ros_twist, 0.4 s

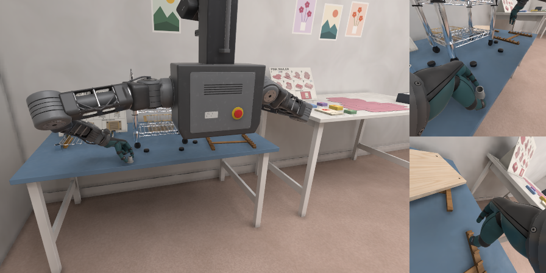R 454 -367 94, 1 0 -100, 63 -78 1, 25, tips 15 19 124, 15 75 126, 6 44 74, -10 40 66. L 259 352 25, -29 -44 -85, -83 55 0, 25, tips 15 -19 125, 15 -74 125, 7 -44 74, -10 -40 66. Base. Camera -858 323 529, 89 -30 -34, -31 -95 2

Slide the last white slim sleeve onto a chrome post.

right_twist: {linear: {x: 0.000, y: 0.000, z: 0.000}, angular: {x: 0.00, y: 0.00, z: 0.00}}
right_gripper: {position: 0.025}
right_thumb: {thumb_x: 0.000, thumb_y: 0.000, thumb_z: 0.000}
right_index: {index_x: 0.000, index_y: 0.000, index_z: 0.000}
right_middle: {middle_x: 0.000, middle_y: 0.000, middle_z: 0.000}
right_ring: {ring_x: 0.000, ring_y: 0.000, ring_z: 0.000}
left_twist: {linear: {x: 0.001, y: -0.002, z: 0.000}, angular: {x: 0.00, y: 0.00, z: 0.00}}
left_gripper: {position: 0.020}
left_thumb: {thumb_x: 0.000, thumb_y: -0.016, thumb_z: 0.002}
left_index: {index_x: 0.000, index_y: 0.012, index_z: 0.000}
left_middle: {middle_x: 0.000, middle_y: 0.000, middle_z: 0.000}
left_ring: {ring_x: 0.000, ring_y: 0.000, ring_z: 0.000}
cmd_vel: {linear: {x: 0.000, y: 0.000}, angular: {z: 0.000}}
